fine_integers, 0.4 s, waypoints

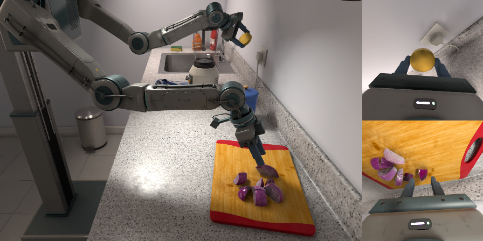R 827 -479 70, 46 -18 -87, 35 93 0, 43. L 900 145 289, 75 33 -57, -35 -53 -77, 63. Camera 576 -1075 529, 2 87 -49, 100 -2 0
82705,-47882,6966,4732,25854,-1295,4316,89990,14499,28894,-21253,8996,-8327,6318

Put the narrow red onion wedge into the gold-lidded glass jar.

84147,-48242,3254,4882,25775,-1318,4316,90036,14517,28847,-21263,8996,-8327,5330
